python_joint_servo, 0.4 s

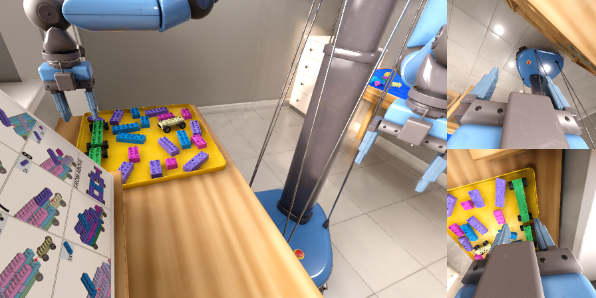R joints 14 39 51 0 -90 -78, 639 -352 188, 0 0 -100, 90 -44 0, 52. L joints 12 -20 132 0 -112 -12, 297 263 215, 0 0 -100, 0 -100 0, 94. Torso joints 786. Base. Camera 772 261 472, -61 -55 -57, -70 71 7
right.servo_j([0.242, 0.678, 0.886, -0.002, -1.563, -1.361])
right.gripper.move(0.052)
left.servo_j([0.207, -0.348, 2.297, -0.001, -1.947, -0.206])
left.gripper.move(0.094)
torso.move(0.786)
base.move(0.000, 0.000, 0.000)

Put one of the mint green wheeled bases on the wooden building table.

right.servo_j([0.241, 0.677, 0.900, -0.002, -1.576, -1.359])
left.servo_j([0.210, -0.340, 2.304, -0.001, -1.963, -0.209])
torso.move(0.773)
base.move(-0.001, -0.001, 0.000)
